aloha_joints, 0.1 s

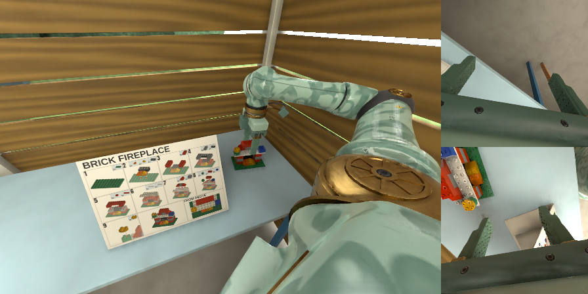R joints 90 96 -73 124 133 -116 16, 354 -444 971, 2 0 -100, -78 63 -1, 70. L joints 106 73 -78 137 147 -125 109, 350 290 1009, 0 0 -100, 0 100 0, 110. Torso joints 261. Base. Head -48 40. Camera 155 -63 1307, 51 -57 -64, -74 -67 0
[1.847, 1.280, -1.354, 2.385, 2.573, -2.190, 1.904, 1.00, 1.579, 1.675, -1.267, 2.164, 2.322, -2.022, 0.278, 0.63, 0.261, 0.000, 0.000, 0.000, -0.840, 0.699]

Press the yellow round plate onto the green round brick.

[1.845, 1.281, -1.354, 2.386, 2.571, -2.189, 1.904, 1.00, 1.641, 1.680, -1.325, 2.176, 2.333, -2.032, 0.290, 0.63, 0.261, 0.000, 0.000, 0.000, -0.839, 0.699]
